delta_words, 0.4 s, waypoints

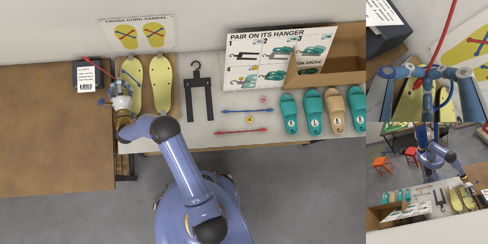R -280 1315 417, -17 18 97, 90 -37 23, 4, tips 0 -12 133, 7 6 132, -7 5 132. Base. Camera 2160, -1 98 18, 100 1 0

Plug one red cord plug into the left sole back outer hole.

R right 3 down 12 near 1 tipaway 0 close 4t500504498i499498499m503497498 B500500500
